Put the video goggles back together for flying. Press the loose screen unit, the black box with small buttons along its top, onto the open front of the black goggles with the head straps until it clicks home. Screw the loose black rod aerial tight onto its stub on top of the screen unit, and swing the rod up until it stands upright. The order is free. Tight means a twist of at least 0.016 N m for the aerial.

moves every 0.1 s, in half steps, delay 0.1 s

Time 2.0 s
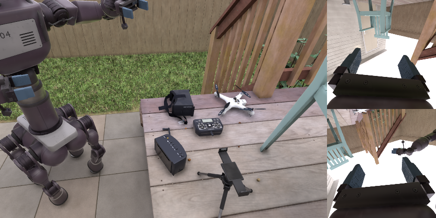C539 R385600404583507556444503583094e278648379 L478554497580507441559483579094e415580602

hold
R515492484497502506500 L505506483492494511500
R537478459490504513500 L513514456482482525500
R550470443487506518500 L519520436476476533500e581432450
R545476449489506516500 L517518444481478529500
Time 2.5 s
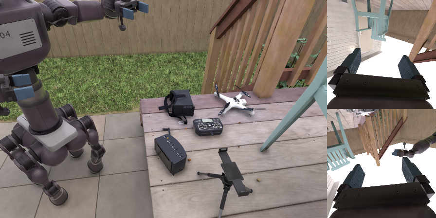C539 R391596398583516553446503584094e286644369 L481557490584512448553499585094e425574596

R530480462492504513500 L508512463484484522500
R525480470492504509500 L505508470487486520500
R528484468492504509500 L509512467487486520500
R528484468492504509500 L512512465487486520500
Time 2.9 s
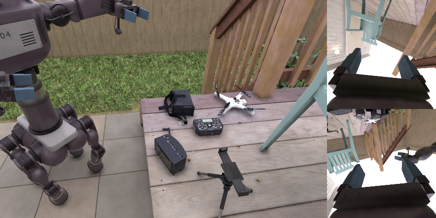C539 R397592391583525550448504585094e294638360 L482559482587520456542515590094e434561589

R525484470492502511500 L509512469487488518500e539490458
R527482472492502511500 L507510471487488518500e544520453
R527486470494504509500 L507512467487488518500e547542447
R525484470494504509500 L508510465487488518500
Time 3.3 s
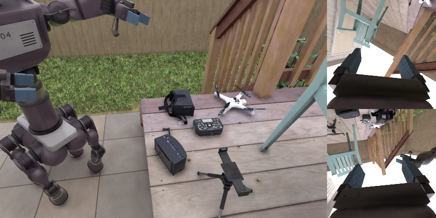C539 R402589384582534546449504586094e301631353 L484561476588527462531529591094e443564579

R530480464492504513500 L509514459484484522500
R548472445487506518500 L516520442476476533500
R562466429484508522500 L521526422471470542500
R568460422482508523500 L520528414468468545500
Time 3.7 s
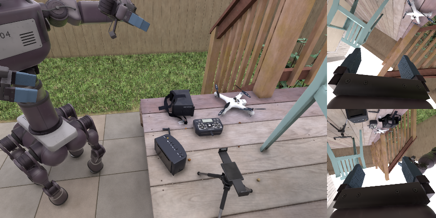C539 R411584374579546540452505588094e311619344 L487565465586541470509547588094e455577560

R563456423482508525500 L514526415468468545500
R561456425482508525500e572410469 L514526417466468545500
R553466438485508520500 L516526415466468545500
R530482466 L518528414466468545500
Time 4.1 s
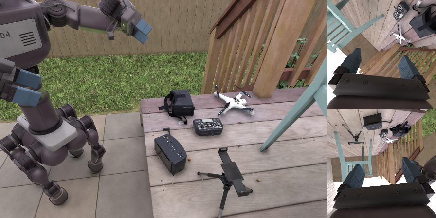C539 R423575359572563530455508589094e325601338 L490571448575561476472563573094e461587533

R508494489 L514526413469468543500e504522391
R496500499500500500500 L512524415469466543500e501506405
L514524415466466545500e496504410
R502502500 L518526414466468545500
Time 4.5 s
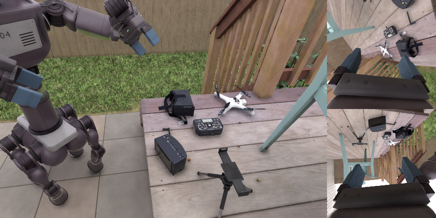C539 R424575358571564529456508589094e325600337 L493576430559577477437562547094e462589512

R502500500 L517524412466468545500
L515522411467468543500
L510518429472474536500
L506512463485486520500
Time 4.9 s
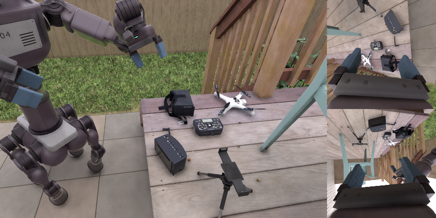C539 R424575358571564529456508589094e326600337 L496581413539587469414546519094e458592495

hold
hold
hold
hold
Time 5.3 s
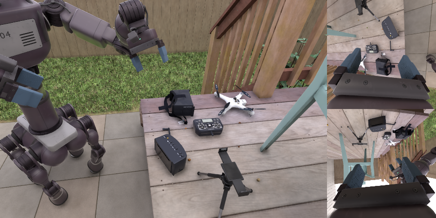C539 R424575358571564529456508589094e326600337 L496581412538587468412545517094e458592494

R502508500 L502508498
R502520498e494506489 L502520498e506518499
R502534498502500502500e491514478 L502534498502500502500e512536498
R503546494e496528473 L504548499e521550497
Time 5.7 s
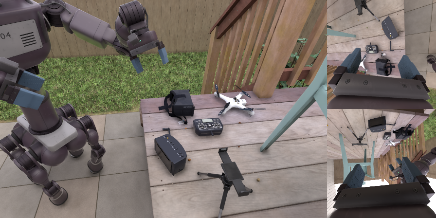C539 R424579358571565529456508589094e324601336 L496585412538587468412544517094e458596494

R505552497e498538473 L505554497e525556498
R502558498e496546473 L502560500500500500500e524566500
R500558498500500500500e498546473 L500560498500500502500e525566498
R500554498502500502500e502546474 L502554498e527562496
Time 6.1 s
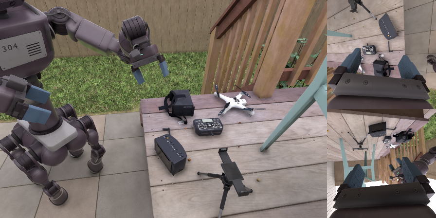C539 R425592357570565529456507590094e324610330 L497599411536588468411543517094e463609493

R500548498e506546475 L502548498e527560494
R500544500e508546475 L502546500502500500500e528558492
R500548500e508548475 L500548500e528560492
R502546498e508548475 L500546500e530560493
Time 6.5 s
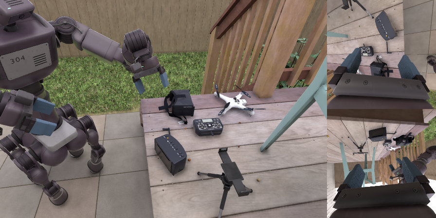C539 R425602357569566530456506590094e325620325 L498609411536588469411542517094e469621492

R502546498502500500500e510548475 L500546500e530560491
R500544500e510548475 L500546500e530560493
R498544500e510548475 L500544500e532556493
R500542500e512546476 L500542498e533550495
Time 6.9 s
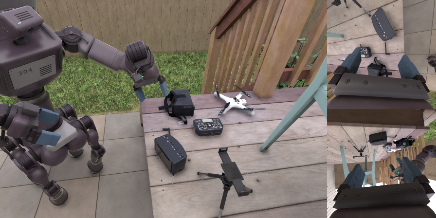C539 R425610357569566530456506590094e327630320 L497617411536588469411542517094e475633491

R500542500e510546475 L500540500e536542502
R498538502e512544476 L498538502e538536504
R498540500e510544477 L500540502e539534508
R498538500e512544478 L500540500e537532506
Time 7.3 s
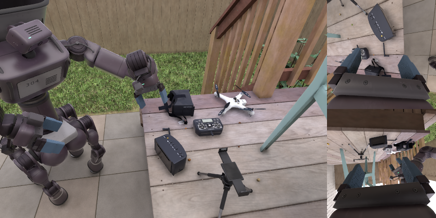C539 R425618357569566530456506589094e329639315 L497625411536588469411542517094e482641491

R498538500e512544478 L498538502e536532506
R498536502498500498500e511542480 L498534502498500500500e534530504
R498536502e508540479 L498534502e532530505
R498536502498500498500e507538481 L498534502498500498500e528530503
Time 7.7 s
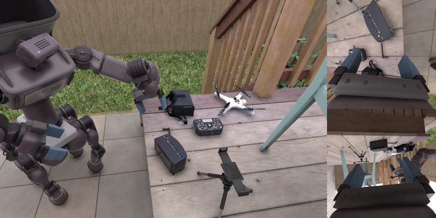C539 R425626357570565529456507590094e331647311 L497633411536588469411543517094e489647492

R498532502e507534481 L498528502e526528500
R498522502498500498500e511528482 L498520502498500498500e523528494
R498512502e507514485 L500510502e517518493
R498502502e499502492 L498502502e509506497
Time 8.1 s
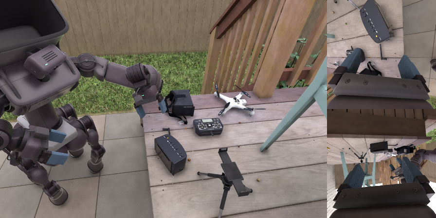C539 R424631358571565529456508590094e333653308 L497638412538587468412544516094e494653492

hold
L498498500
R502508498500500500500 L502506498500500500500
R502506498
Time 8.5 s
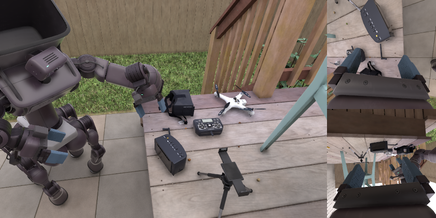C539 R424631358571564529456508589094e333652307 L496637412538587468412545516094e494652492

hold
L507506495503490507500e503490496
L526516480507470519500e509470485
L540522468511454532500e512452474
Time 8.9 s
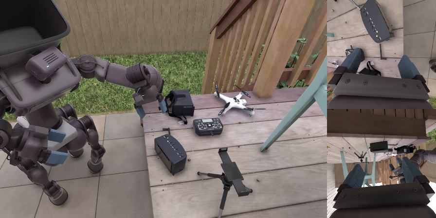C539 R424631358571564529456509589094e333652307 L498638410536589472409540509094e495650490

L544522465512446536500e512448465
L544522465512446536500e508452463
L542522464510446536500e503460456
L543522462510446536500e500464453
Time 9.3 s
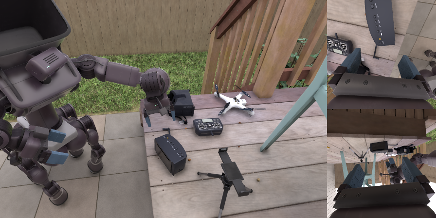C539 R424631358571564529456509589094e333652307 L507642403518598491404516476094e496640483

L543522462511446534500e498466449
L535516469510456528500e497472457
L519510483506476515500
hold
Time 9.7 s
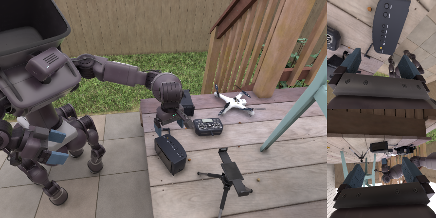C539 R424631358571564529456509589094e333652307 L514645397500600500414500449094e496634474

hold
hold
hold
hold
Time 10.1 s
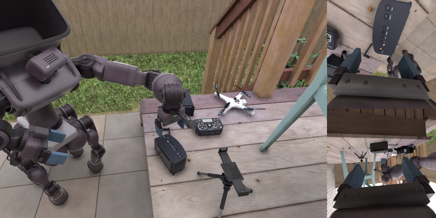C539 R424631358571564529456509589094e333652307 L514645397500600500414500449094e496634474

L495536495500498502500e502502511
L492570489498498502500e503502519
L492586489e504500523
L495570493e503496519
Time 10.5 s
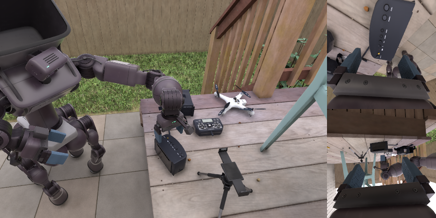C539 R424631358571564529456509589094e333652307 L513656395500600499415500448094e496635477

L496558497500498502500e502502512
L500546498
L500528500
hold
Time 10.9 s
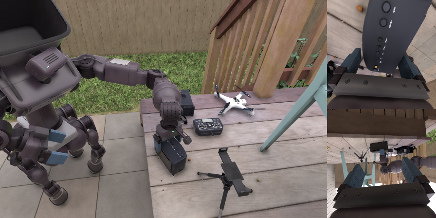C539 R424631358571564529456509589094e333652307 L513666395499600499415499447094e497636479

hold
L500500500500500500460
L500502500500500500460
L500500500500500500460
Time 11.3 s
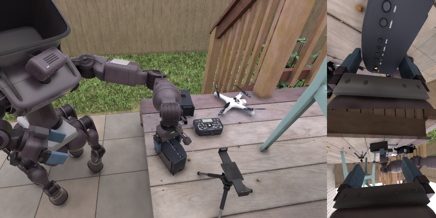C539 R424631358571564529456509589094e333652307 L512666395499600499415499447088e497636479

hold
L500500500500500500460
L500500500500500500490
L500492500500500500490
L500454500500502500490
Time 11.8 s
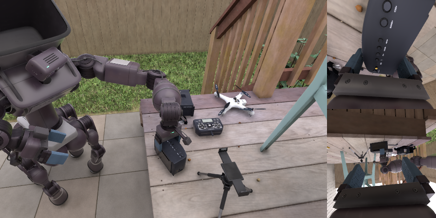C539 R424631358571564529456509589094e333652307 L512665395499600499415499447083e497636479

L502410500500504500500e503446494
L505384509498508498500e506418503
L512388524498510498500e505410519
L529426555498512500500e506438548
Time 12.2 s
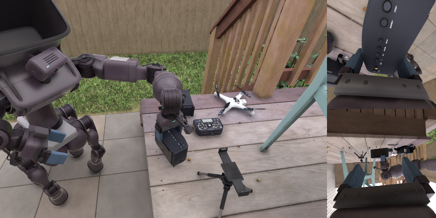C539 R424631358571564529456509589094e333652307 L513646397500600499413499452083e497622480

L545460582500512500500e504468572
L554490602500514500500e504490586
L554498604500514500500e500494589
L554504604500514500500e496496588
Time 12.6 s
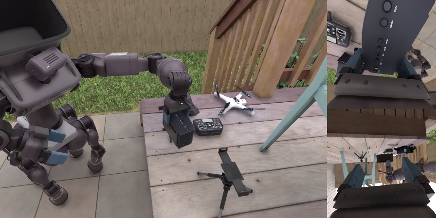C539 R424631358571564529456509589094e333652307 L523641415500600499408499460083e498618496

L554502604498512500500e490494587
L554502606498514500500e489494579
L554502606500514500500e486492575
L556504604500512500500e482492572
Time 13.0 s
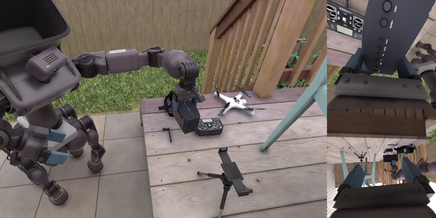C539 R424631358571564529456509589094e333652307 L534642437499600498405499469083e496617512

L556502602500512498500e481490566
L554500604498512498500e480488562
L552504604500514500500
L554502604500514500500
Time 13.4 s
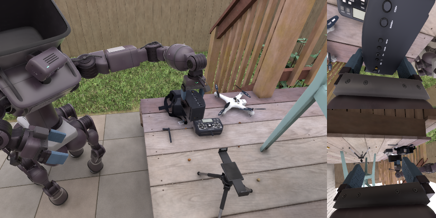C539 R424631358571564529456509589094e333652307 L547643460499600498402499479083e492615525

L554502606500514498500
L556502604498512498500
L554504604498512500500
L554502604500514500500
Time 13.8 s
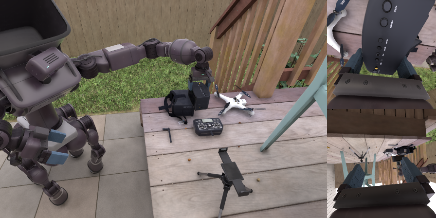C539 R424631358571564529456509589094e333652307 L556644479500600497401499487083e489614532

L551502598500512498500
L532502562500508498500
L512500524
hold
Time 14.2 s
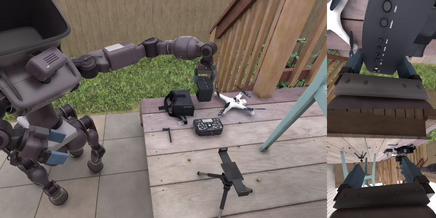C539 R424631358571564529456509589094e333652307 L563644492500600497400500493083e488614534

hold
hold
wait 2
L500498498
hold
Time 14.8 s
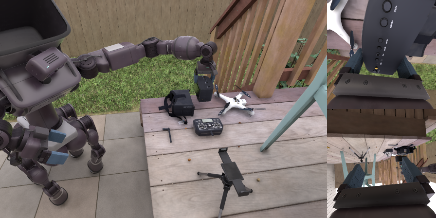C539 R424631358571564529456509589094e333652307 L563644492500600497400500493083e488614534

hold
hold
L481498491496498501500e489488516
L464498484492498501500
L464506486492498501500
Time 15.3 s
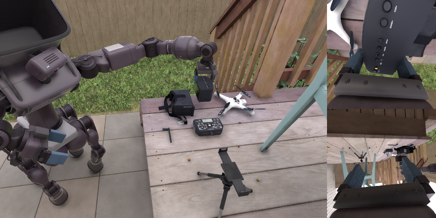C539 R424631358571564529456509589094e333652307 L560644490500600495400500492083e486612537

L477518492494498501500
L490530496
L496528499
L498516502498500500500
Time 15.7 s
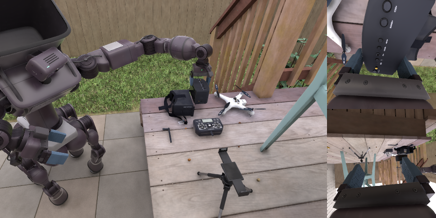C539 R424631358571564529456509589094e333652307 L557648489499600492400499492083e485612540

L497506504
L495500505500496500500
L493498503500494500500
L493498503500494500500
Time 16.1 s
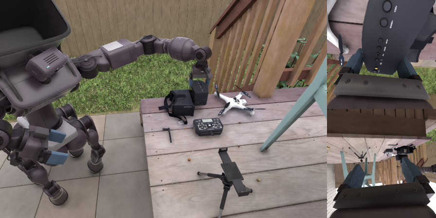C539 R424631358571564529456509589094e333652307 L556650490500600492401499490083e484611541

L493498503
L495498505
L495498507
L495498505500504500500
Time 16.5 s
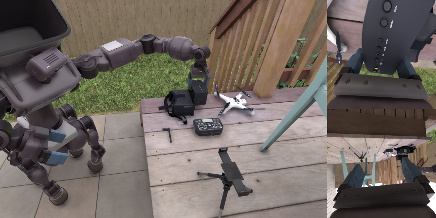C539 R424631358571564529456509589094e333652307 L555649491500600492401499488083e483611542

L496500501500508500500
L498500498504508501500
L499502496506504501500
L499502494508502501500
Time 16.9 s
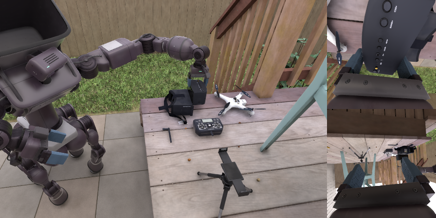C539 R424631358571564529456509589094e333652307 L555650491499600494400499492083e483611542

L499502496506500501500
L498500498504500501500
L500500500
hold
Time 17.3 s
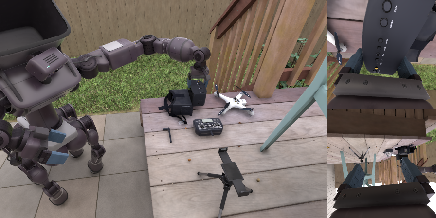C539 R424631358571564529456509589094e333652307 L555650490499600498400499492083e484612541

hold
hold
hold
L500498502
hold
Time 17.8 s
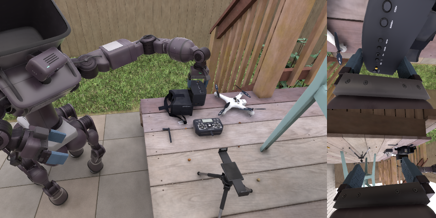C539 R424631358571564529456509589094e333652307 L555650490499600497400499492083e484612541

hold
hold
hold
hold
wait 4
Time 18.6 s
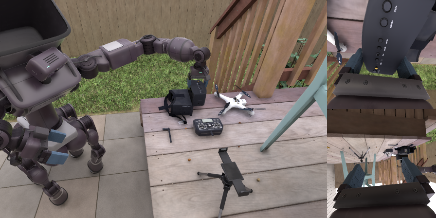C539 R424631358571564529456509589094e333652307 L555650491499600497400499492083e484611541

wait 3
L500514498502500498500
L498530498504502499500
L498546498504502501500
L500550500
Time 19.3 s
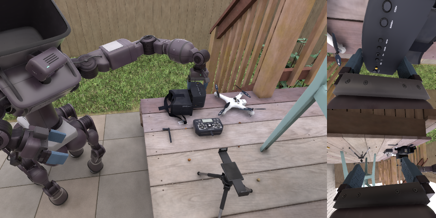C539 R424631358571564529456509589094e333652307 L555656490499600500400499493083e484613541

L500546500
L500534500500500500511
L500518500
hold
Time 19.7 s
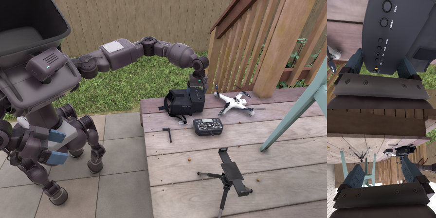C539 R424631358571564529456509589094e333652307 L555662490499600500400499493083e484614541

hold
hold
hold
hold
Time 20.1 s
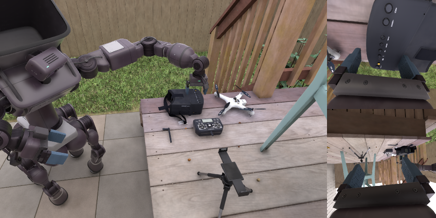C539 R424631358571564529456509589094e333652307 L554662490498600500400498493094e485614540

hold
hold
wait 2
L502480498
L502454498
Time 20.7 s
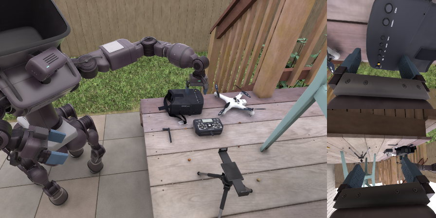C539 R424631358571564529456509589094e333652307 L554661490498600500400498493094e485614540

L499432496
L492432489498500498460
L479460458496500499460
L461490427492498499460
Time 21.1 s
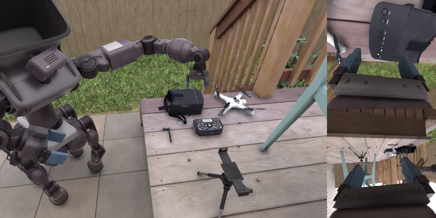C539 R424631358571564529456509589094e333652307 L553649487499600498400499493094e485612540

L448512408490498498500e505498493
L447520406488500500460
L447526404488500500467
L445530402488500500500
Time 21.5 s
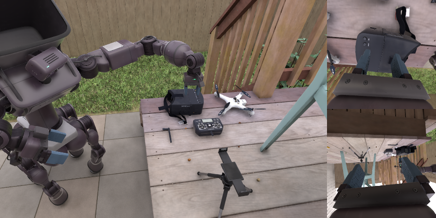C539 R424631358571564529456509589094e333652307 L542653468500600491400500492039e486613538

L445528402488498500500
L447524404488498498500
L447526404488500498500e517520468
L447526404488500500500e518518464
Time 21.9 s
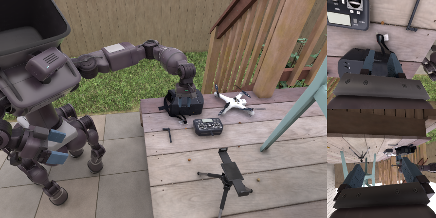C539 R424631358571564529456509589094e333652307 L530659446502598482400500492035e489617532

L447524404488500500500e519520460
L447526404488500500500
L447528404488500498500
L450526411490498498500
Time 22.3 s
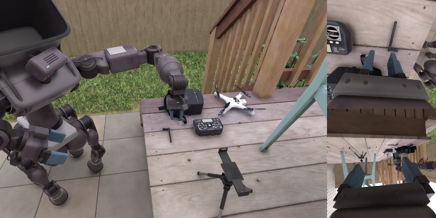C539 R424631358571564529456509589094e333652307 L521663429502597475400500491035e493623523

L467514442494500499500
L486504475
hold
R500500500 L502500502
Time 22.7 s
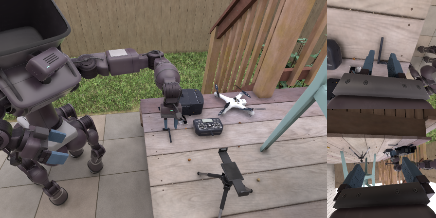C539 R424631358571564529456509589094e333652307 L516665421503596473400500491035e495625518

hold
L503516494
L501540482500498500500
L502562474
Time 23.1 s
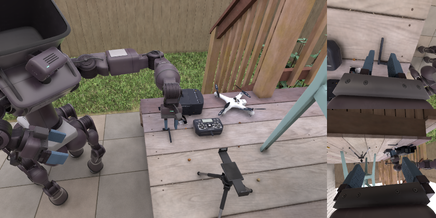C539 R424631358571564529456509589094e333652307 L516668420503596473400500491035e495627517

L502566474500498502500e506526475
L501554482e503518484
L500540490498498500500
L500526498
